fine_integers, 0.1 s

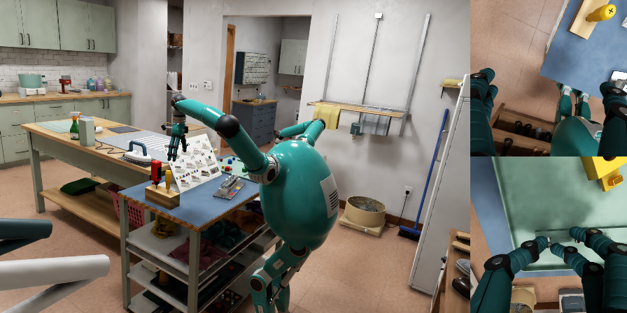R 365 -560 860, 1 0 -100, 100 -1 1, 14, tips 0 -9 145, 12 34 147, -12 9 148. L 398 425 1156, 0 0 -100, 35 -94 1, 126, tips 0 75 145, 12 -74 147, -12 -74 147. Base. Camera -585 1471 1597, 52 -80 -29, -83 -56 7
36498,-55968,85963,22245,22126,69,1367,0,-931,14507,1152,3368,14670,-1151,923,14761,39790,42533,115617,30876,5525,22,12610,0,7514,14544,1152,-7408,14653,-1151,-7408,14653,0,0,0

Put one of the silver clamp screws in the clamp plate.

36552,-55883,87963,22246,22141,63,0,0,-650,14389,1152,3406,14675,-1151,337,14549,39777,42543,115620,30875,5525,26,12610,0,7514,14545,1151,-7409,14653,-1151,-7409,14653,1,6,0
